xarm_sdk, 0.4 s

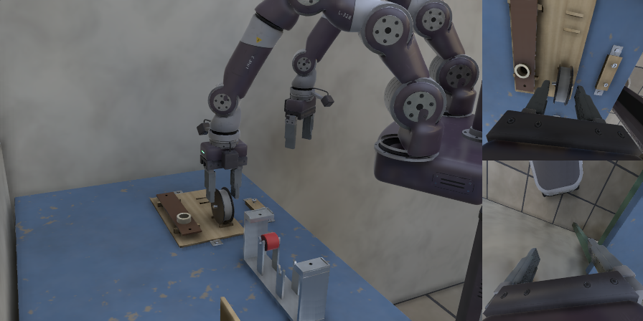R 413 -17 106, 0 0 -100, 0 100 0, 94. L 408 364 79, 1 1 -100, -53 -85 -1, 50. Base. Camera -167 1170 550, 51 -78 -37, -83 -56 3
right.set_servo_cartesian([412.9, -17.3, 106.0, -179.9, -0.1, -180.0])
right.set_gripper_position(850)
left.set_servo_cartesian([408.4, 364.0, 78.8, -179.4, -0.1, -32.2])
left.set_gripper_position(452)
base.move(0.0, 0.0, 0.0)

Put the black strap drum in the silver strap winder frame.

right.set_servo_cartesian([412.8, -17.4, 106.0, -179.9, -0.1, -180.0])
left.set_servo_cartesian([408.3, 364.0, 78.7, -179.3, -0.2, -32.2])
left.set_gripper_position(162)
base.move(0.0, -0.1, 0.0)
